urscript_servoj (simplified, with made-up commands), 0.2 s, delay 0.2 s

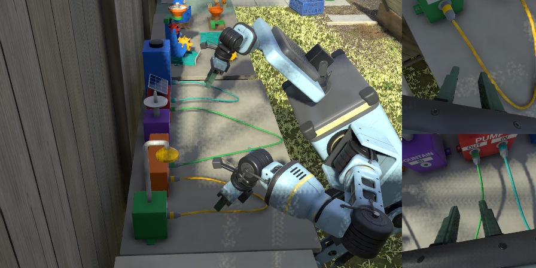R joints 152 71 -89 120 91 -91 49, 495 -343 990, 43 1 -90, 0 -100 -1, 32. L joints 149 78 -99 123 98 -71 7, 486 317 922, 37 -30 -88, -62 -79 0, 32. Torso joints 279. Base. Camera 585 1311 1802, -3 -84 -54, -100 4 0
right: servoj([2.6460, 1.2411, -1.5616, 2.1009, 1.5924, -1.5850, 0.8625])
right: rq_move(180)
left: servoj([2.6004, 1.3699, -1.7301, 2.1480, 1.7183, -1.2414, 0.1298])
left: rq_move(180)
set_torso([0.279])
set_base([0.000, 0.000, 0.0000])

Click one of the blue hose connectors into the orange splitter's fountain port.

left: servoj([2.5972, 1.5434, -1.6593, 2.2027, 1.9258, -1.3138, -0.2796])
set_base([0.000, 0.000, -0.0002])
